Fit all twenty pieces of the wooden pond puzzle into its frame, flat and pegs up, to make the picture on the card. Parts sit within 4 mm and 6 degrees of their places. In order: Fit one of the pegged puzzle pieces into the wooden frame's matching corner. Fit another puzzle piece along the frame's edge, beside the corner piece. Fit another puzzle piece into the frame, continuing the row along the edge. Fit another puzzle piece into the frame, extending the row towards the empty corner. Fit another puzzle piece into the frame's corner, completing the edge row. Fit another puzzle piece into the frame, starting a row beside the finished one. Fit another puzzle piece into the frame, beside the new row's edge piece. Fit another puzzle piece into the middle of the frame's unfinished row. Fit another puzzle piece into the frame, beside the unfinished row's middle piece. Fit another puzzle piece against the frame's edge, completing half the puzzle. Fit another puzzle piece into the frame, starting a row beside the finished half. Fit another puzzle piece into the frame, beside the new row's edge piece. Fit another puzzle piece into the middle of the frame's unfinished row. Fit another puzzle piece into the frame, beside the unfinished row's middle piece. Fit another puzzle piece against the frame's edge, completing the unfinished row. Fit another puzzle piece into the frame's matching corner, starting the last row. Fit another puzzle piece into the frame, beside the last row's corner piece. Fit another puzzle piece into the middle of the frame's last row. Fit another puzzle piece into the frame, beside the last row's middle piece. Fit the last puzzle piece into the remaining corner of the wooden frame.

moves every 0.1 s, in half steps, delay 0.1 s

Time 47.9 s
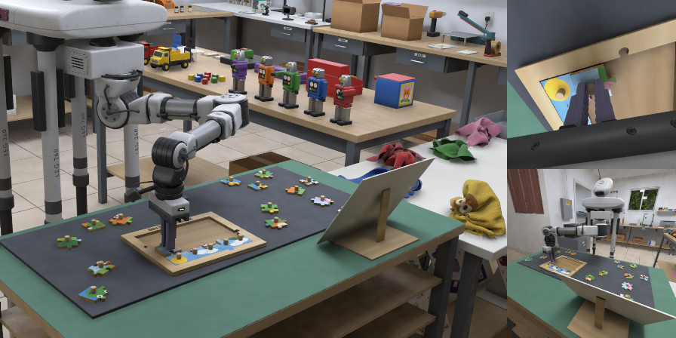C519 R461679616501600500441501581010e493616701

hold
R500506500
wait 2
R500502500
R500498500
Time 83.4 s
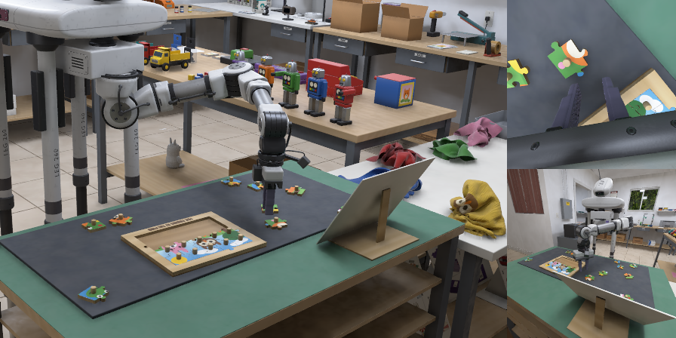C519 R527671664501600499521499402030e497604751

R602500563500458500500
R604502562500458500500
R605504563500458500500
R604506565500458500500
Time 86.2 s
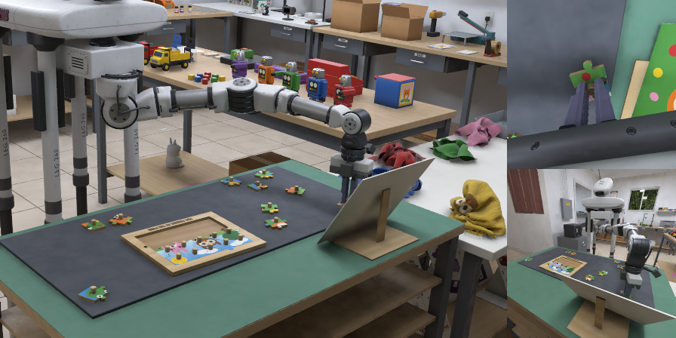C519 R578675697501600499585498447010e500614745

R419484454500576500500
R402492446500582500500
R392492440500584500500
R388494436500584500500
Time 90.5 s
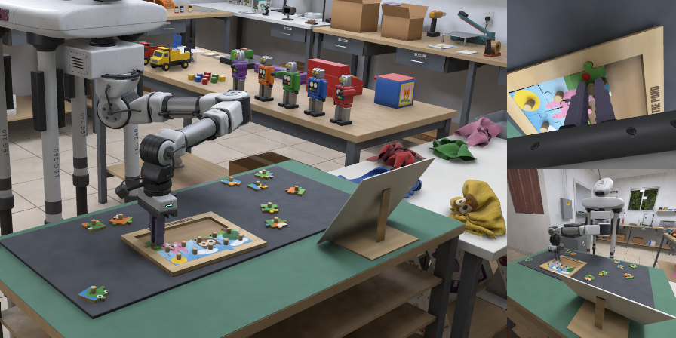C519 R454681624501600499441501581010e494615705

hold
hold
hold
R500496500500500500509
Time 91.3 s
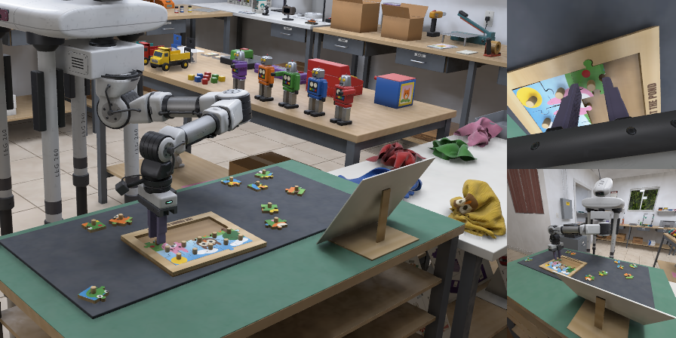C519 R454677625501600499441501581030e494613705

R529482560500506500500
R539490581500508500500
R547494599500510500500
R553494610500510500500
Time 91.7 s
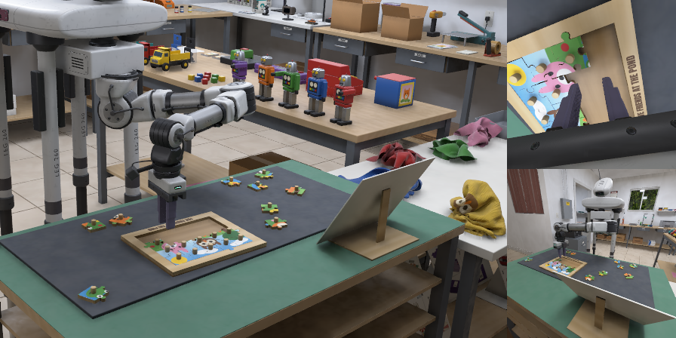C519 R459673637501600499445502583030e498611719

R554496614500508500500
R554496614501508501500
R554496614501510501500e483514632
R554498614503510500500
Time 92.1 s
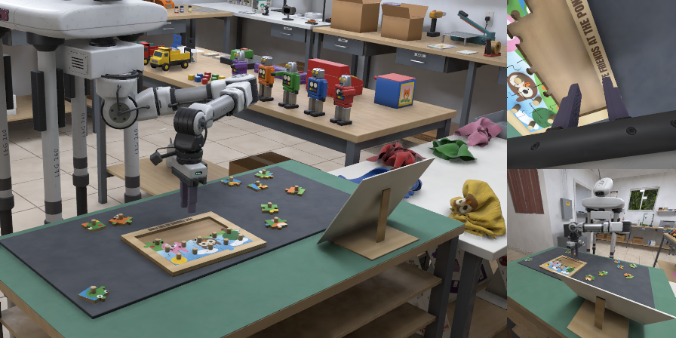C519 R471671660501600498450502587030e499611747

R554498614501508499500
R554498614500508500500
R554500614501510501500
R554500612501510501500
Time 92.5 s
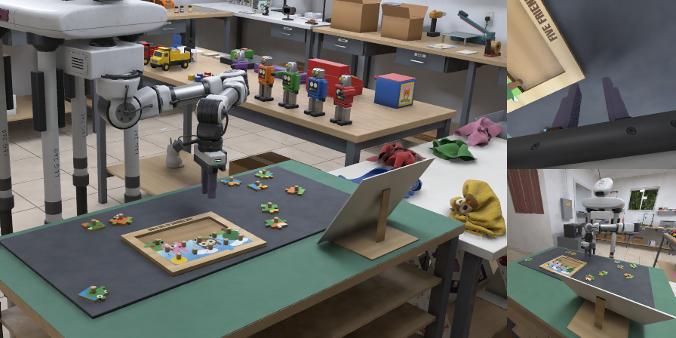C519 R482671685501600498456502590030e491614776

R554500612500508500500
R554502614501508499500
R554504614501508499500
R554504612500508500500
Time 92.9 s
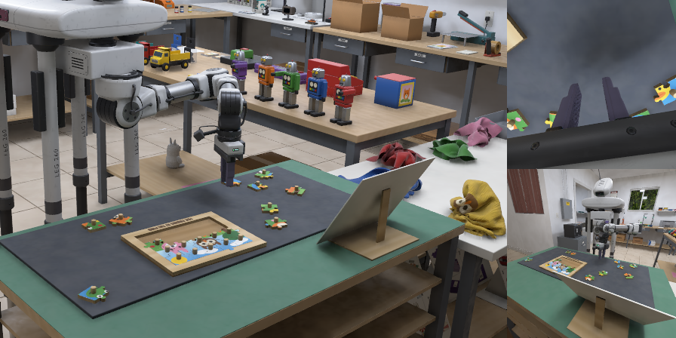C519 R495671713501600499463502593030e471619803

R556504613500510500500
R554504614501510499500
R556504613501508499500
R556506610500508500500
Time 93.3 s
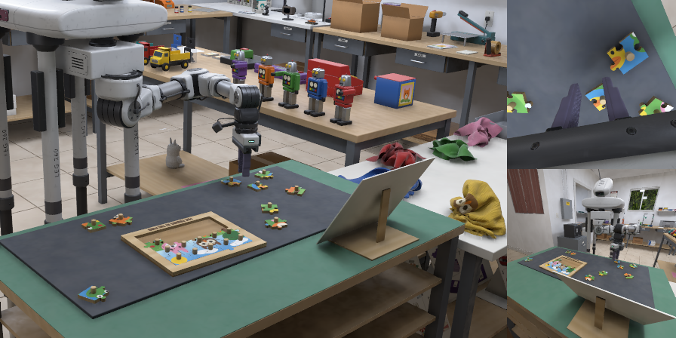C519 R507672737501600499470502595030e456622814

R550506602500510500500
R545506592501510499500
R536504572501508499500
R526504552501506499500
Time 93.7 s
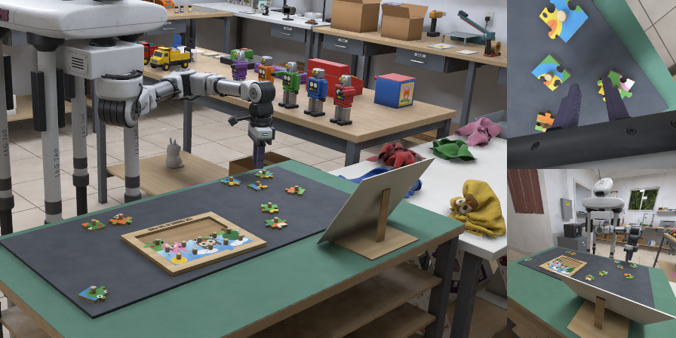C519 R516673756501600498475502597030e449624818

R515512531
R509522517501502501500
R504518507
hold
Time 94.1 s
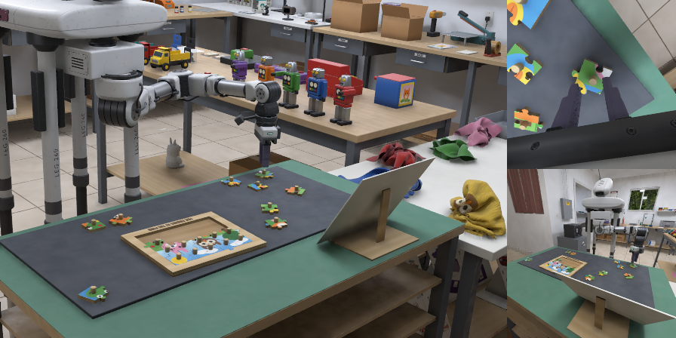C519 R520676764501600499479501598030e447625819

hold
hold
R500518500499500499495
R499536499499500499489
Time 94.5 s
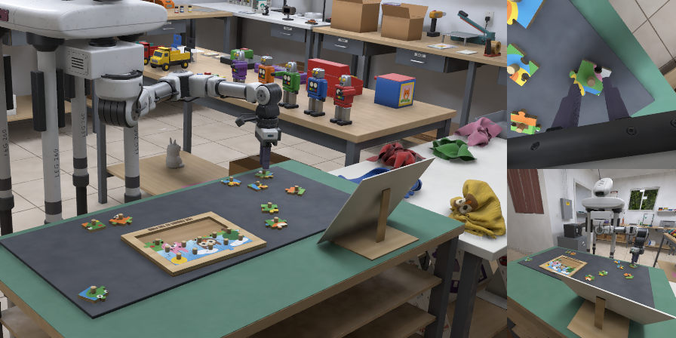C519 R520677765501600499479501598030e447625819

R500532497500500500500
R501516499501500499470
R500506500
hold
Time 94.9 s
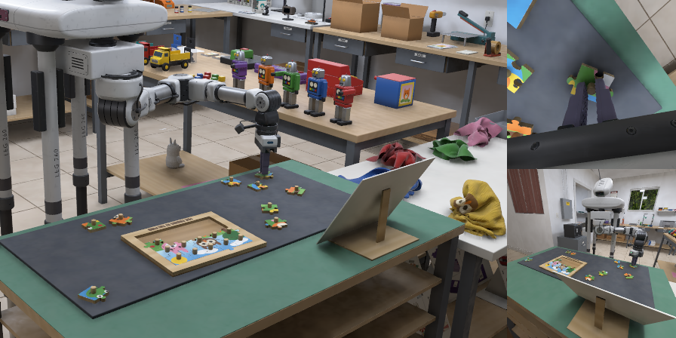C519 R520682764501600499479501598011e447628819

hold
R500500500
R500482500
R499462499499496501500
R491454483501484501500
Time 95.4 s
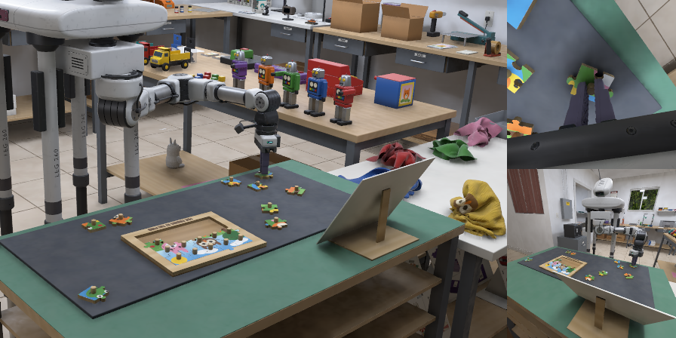C519 R520681764502600499479501598010e447628819

R482456464501470501500
R474468437500454500500
R463480416499442501500e531490485
R454490400499438501500
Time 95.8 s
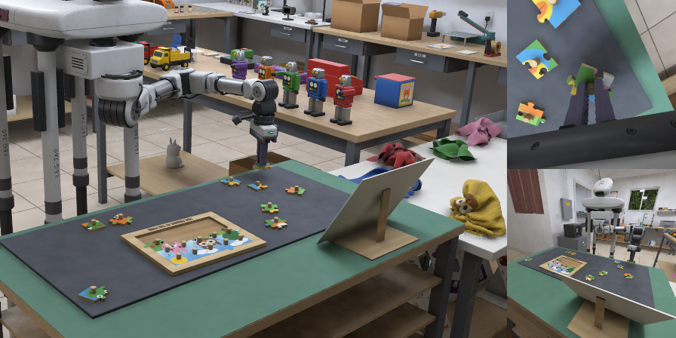C519 R517672757502600500459501591010e449622818

R451494388499438501500
R448496383500438503500
R447494381500438503500
R447496381500438500500
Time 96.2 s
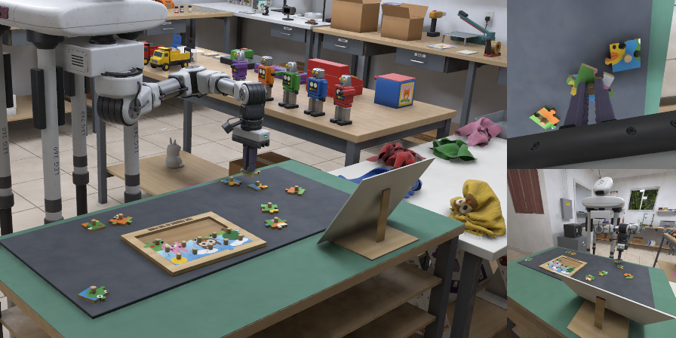C519 R507670733501600500423501564010e460619811

R448496383500436500500
R448498383499436501500
R448498383499436501500
R447500381499438499500
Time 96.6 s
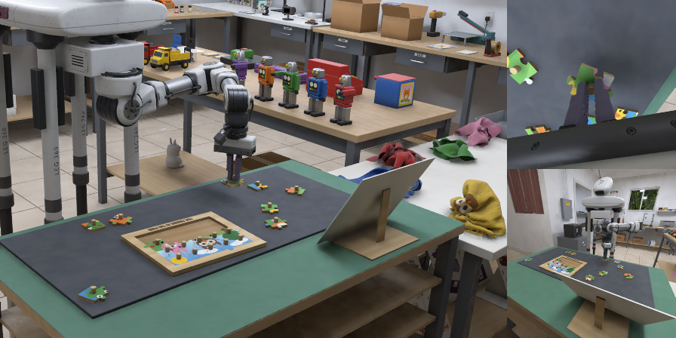C519 R496669708501600500403501522010e476612797

R448500383499438499500
R450502381499436501500
R450502381499436501500
R448502383500436500500
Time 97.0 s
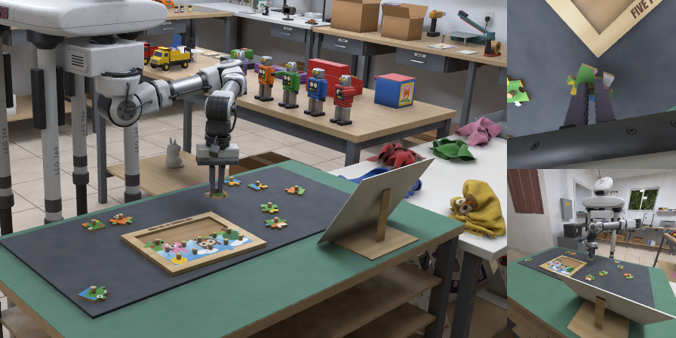C519 R485670683501600500403501477010e491606773

R450504381499438499500
R450504381499438499500
R448504383497436500500
R451504391499436501500e495494380
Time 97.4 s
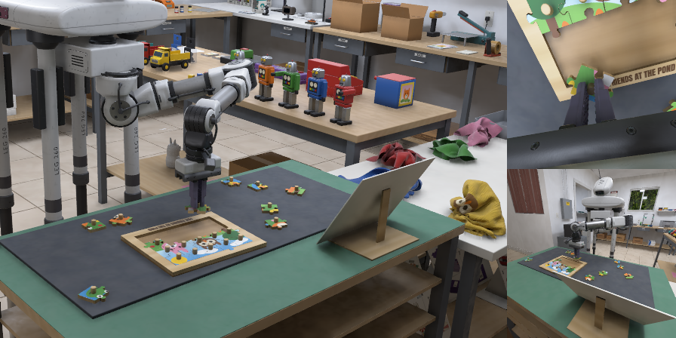C519 R474670657501600500423501436010e497601744

R459506404500438500500e488498393
R469504425499444499500e488498420
R477502446499452499500
R485510467499466501500
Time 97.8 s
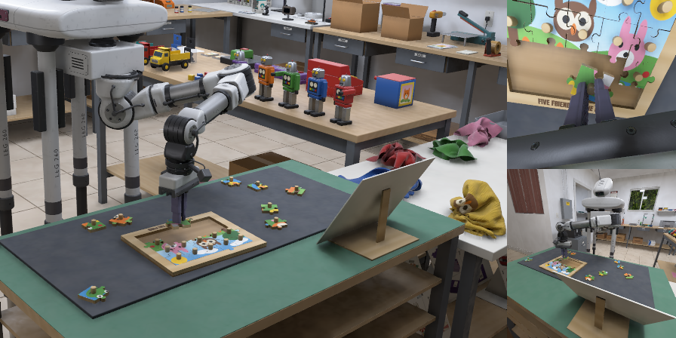C519 R465671637501600500458500409010e495599721

R492520482499480501500
R498528493
R500528497
R500518500
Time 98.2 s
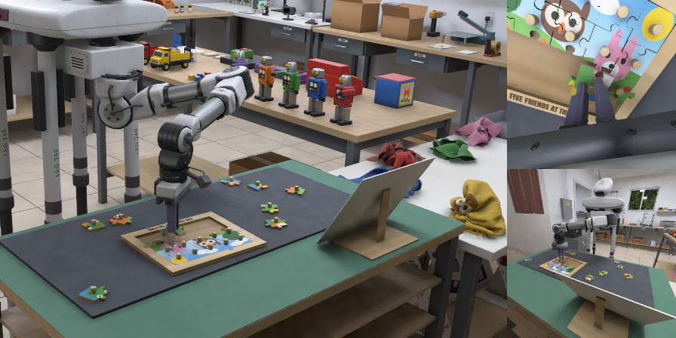C519 R462675632501600499475499403010e495601715

hold
hold
hold
R501504501500498500500
R501506501
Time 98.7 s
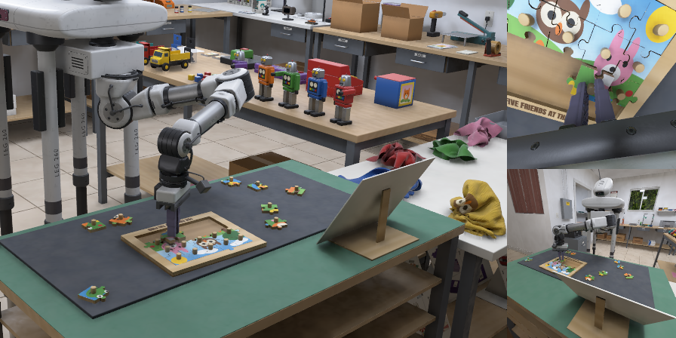C519 R462678632501600499475499403010e495602715

R500508500
R500510500
hold
hold
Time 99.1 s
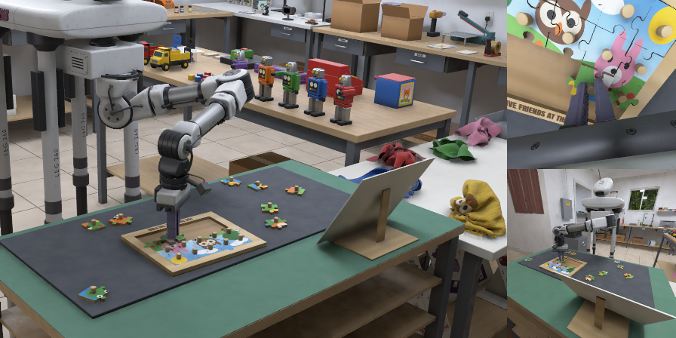C519 R463679632501600499475499403010e495603715

hold
R500506500501502499500
R500512500500504500511
R499510501
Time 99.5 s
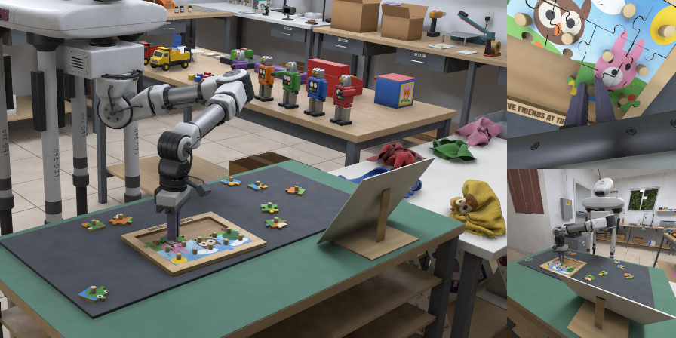C519 R463680632501600500474500403010e495603715

hold
hold
hold
hold
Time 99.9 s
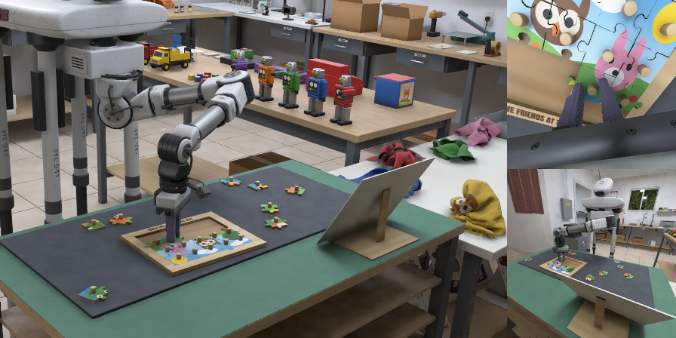C519 R463681632501600499474499404021e495603715

R500496500500500500509
R500480500500498500500
R503464503500496500500
R515460514501494499500
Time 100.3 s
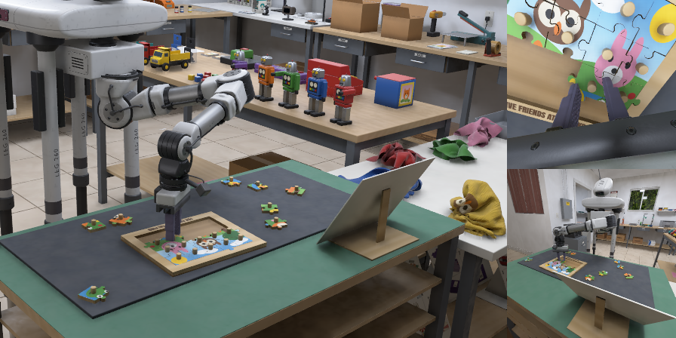C519 R463677632501600499475499403030e495601716

R529466527500492500500
R547478547500490500500
R563486565500488500500
R575492578500488500500
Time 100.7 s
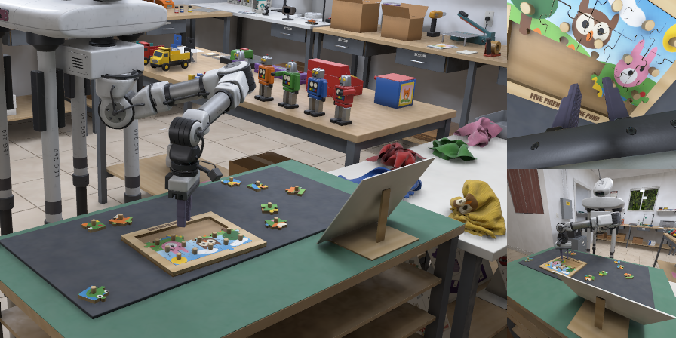C519 R470672640501600499481499402030e495598723

R583494587500488500500
R589494589500488500500
R590496591500488500500
R589500589500488500500
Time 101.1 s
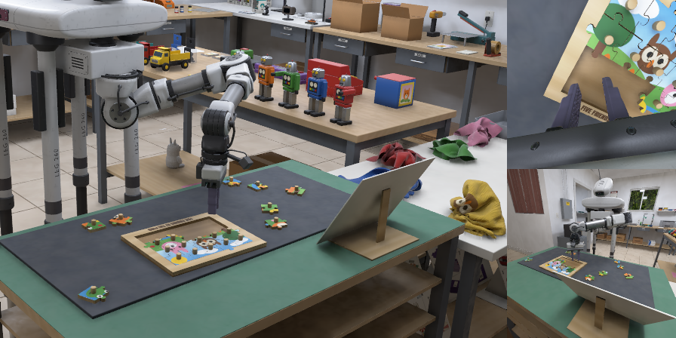C519 R488671658501600499490499401030e496597745

R589502589500488500500e483512588
R589504589500488500500e481516581
R586506589500488500500
R580508584500486500500
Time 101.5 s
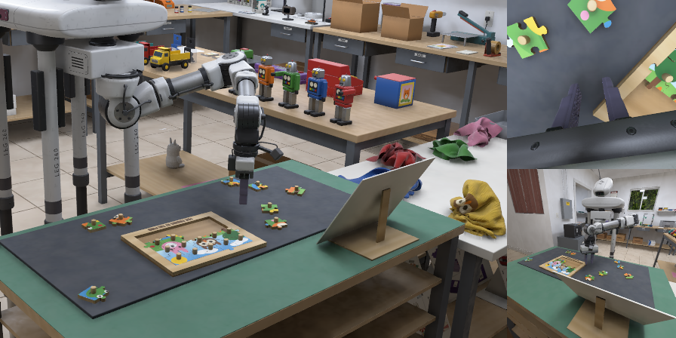C519 R507671678501600499499499400030e492599765

R573508574501486499500
R557508556501488499500
R541508541500492500500
R526516525500494500500
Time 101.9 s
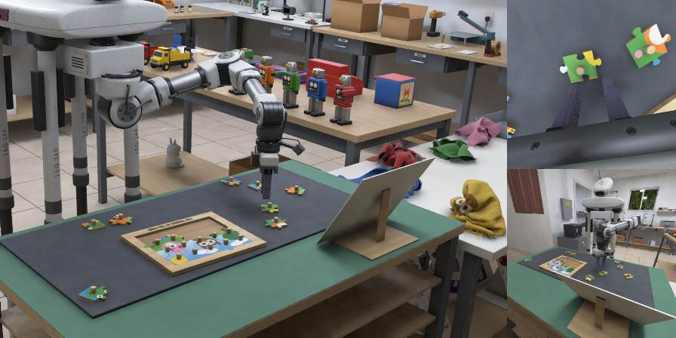C519 R521673692501600499508499400030e488601776

R515522514
R504516504
R500506500
hold
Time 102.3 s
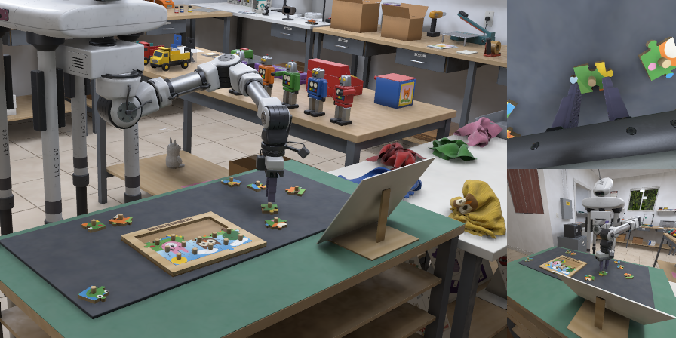C519 R524676695501600499510499400030e487603778

hold
R500520500500500500495
R500536500500500500489
R500532500
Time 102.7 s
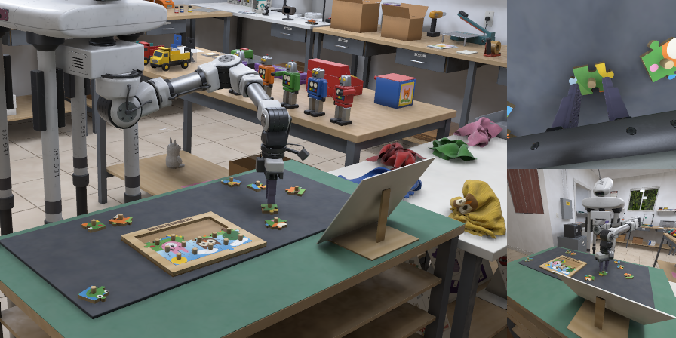C519 R524680695501600499510499400022e488605778

R501516499500500500478
R500506500
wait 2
R500500500
R500484500
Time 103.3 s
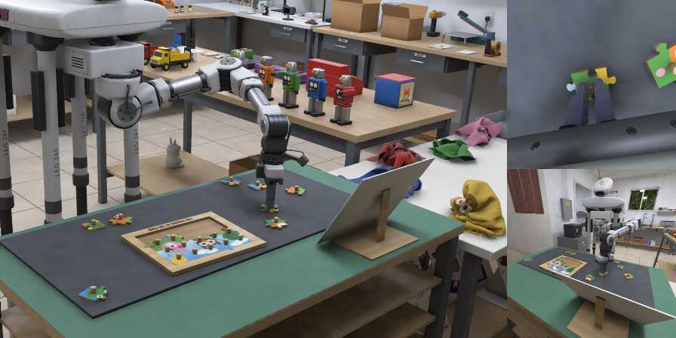C519 R524682695501600499510499400010e488606777

R497462497500504500500
R485452486500526500500
R472456471500552500500
R453466450500576500500
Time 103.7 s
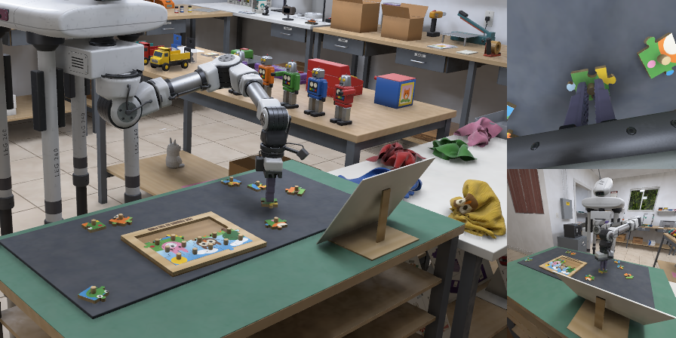C519 R523676694501600499502499400010e488603777

R436476434501594499500
R423486419501602499500
R415492409500604500500
R411496405500604500500
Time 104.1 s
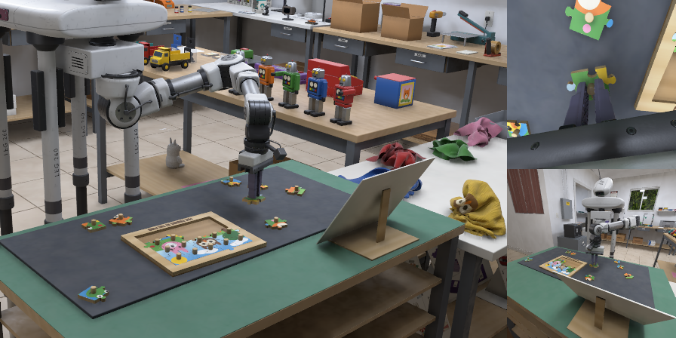C519 R510670680502600500441501419010e491602769

R409498407500602500500
R409502407500602500500
R412504406500604500500
R418506412500604500500
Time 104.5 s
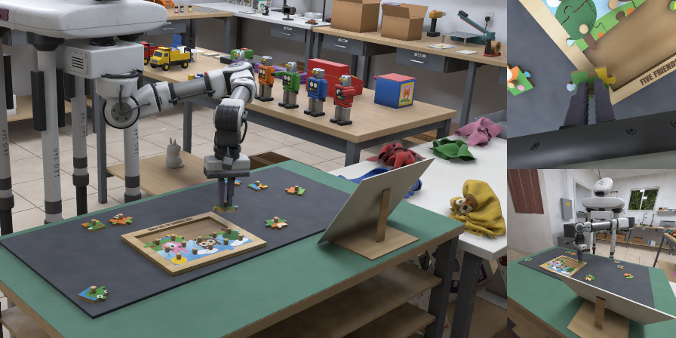C519 R491670660502600499402501482010e497605750

R427508423500600500500
R443508441500592500500
R461506457500580500500
R475512474499554501500
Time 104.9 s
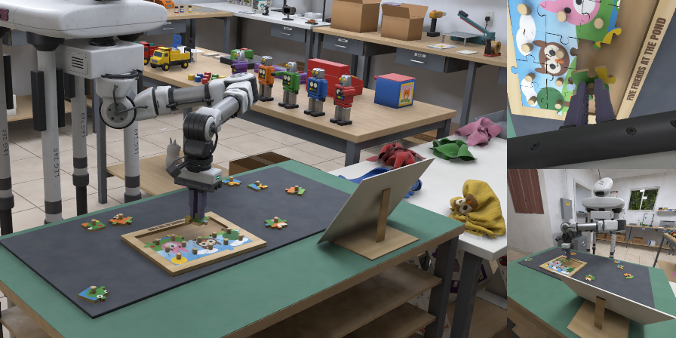C519 R475671643502600500415502553010e499608731

R485520486499530501500
R494526495500514500500
R500528497
R500518500
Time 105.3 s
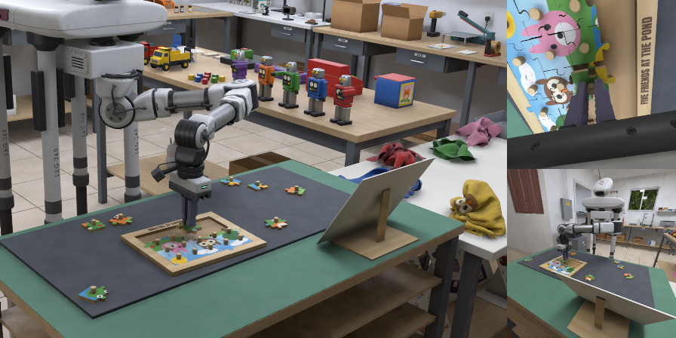C519 R471675639501600499433501575010e499611726

R500508500
hold
R500500500
hold
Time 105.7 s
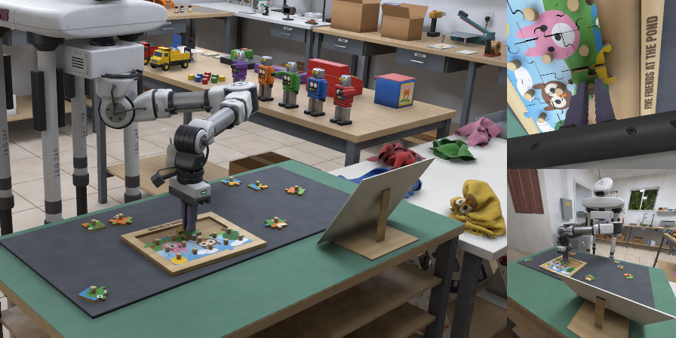C519 R471678639501600499433501575010e499612725

R500502500
R500506500
R500510500
R500510500
hold
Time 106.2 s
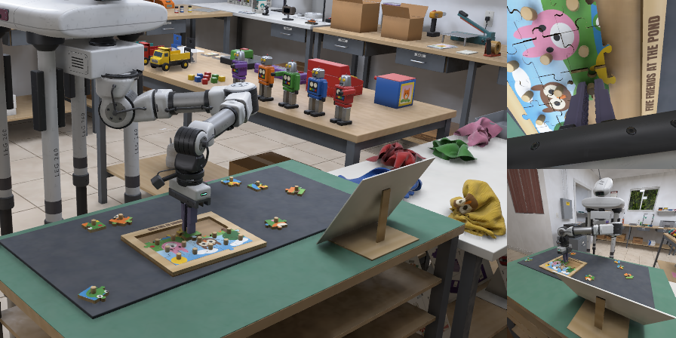C519 R471679639501600499433501575010e499613725

hold
hold
R500506500
R500510500500500500511
R499508499
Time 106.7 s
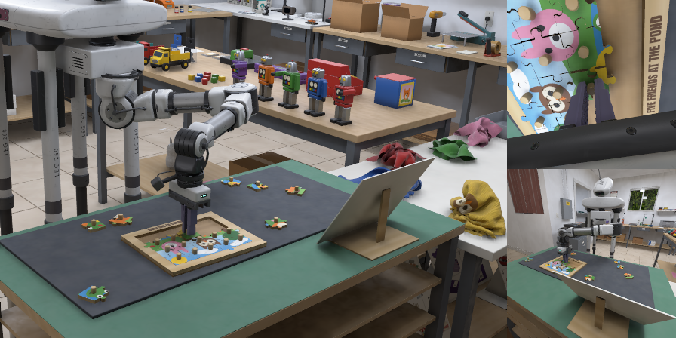C519 R471680639501600499433502575010e499614725

hold
hold
R501498501500500500509
R501482501e500500503
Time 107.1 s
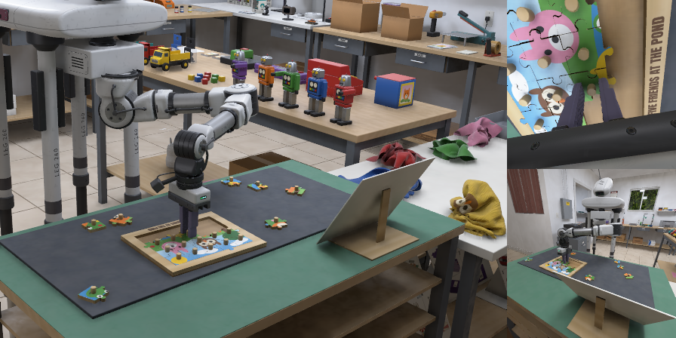C519 R471681639501600499433502575028e499614725

R497464503
R485462508500498500500
R469468515
R448480526500496500500
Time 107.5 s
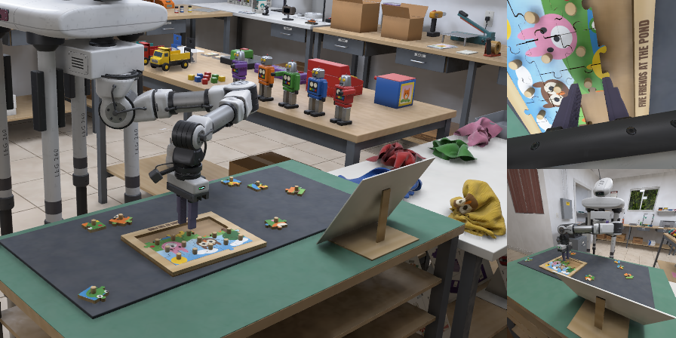C519 R469674640501600499433502574030e499612726

R432490535500494500500
R416494542500494500500
R407496547501494501500
R402500548501494501500
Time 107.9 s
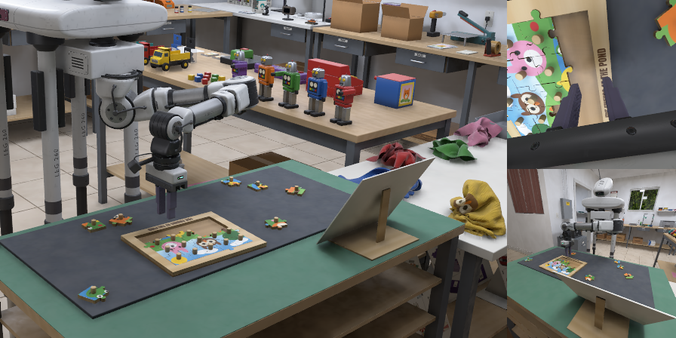C519 R454672648502600499430502571030e499609727

R404502547500494500500
R412504544500494500500
R422506539
R437506532501496501500
